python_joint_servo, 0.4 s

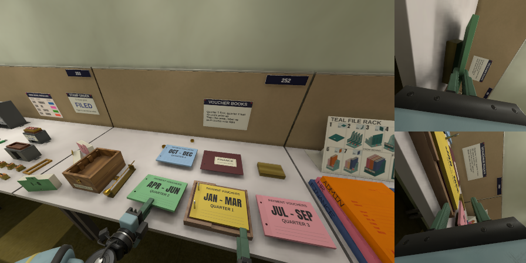R joints 60 28 -98 121 -58 -98 2, 409 -80 835, 100 0 -4, 4 0 100, 50. L joints 35 61 -59 130 -49 -58 8, 453 260 829, 98 -7 -20, 20 -1 98, 9. Torso joints 407. Base. Head 12 31. Camera 201 19 1335, 84 18 -52, 21 -98 0
right.servo_j([1.042, 0.497, -1.716, 2.111, -1.019, -1.704, 0.035])
right.gripper.move(0.050)
left.servo_j([0.605, 1.069, -1.029, 2.263, -0.848, -1.017, 0.134])
left.gripper.move(0.009)
torso.move(0.407)
base.move(0.000, 0.000, 0.000)
head.move(0.210, 0.542)

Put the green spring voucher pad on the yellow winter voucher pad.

right.servo_j([1.077, 0.794, -1.735, 2.290, -0.953, -1.626, 0.136])
left.servo_j([0.607, 1.054, -1.025, 2.298, -0.867, -1.065, 0.102])
left.gripper.move(0.000)
head.move(0.212, 0.539)
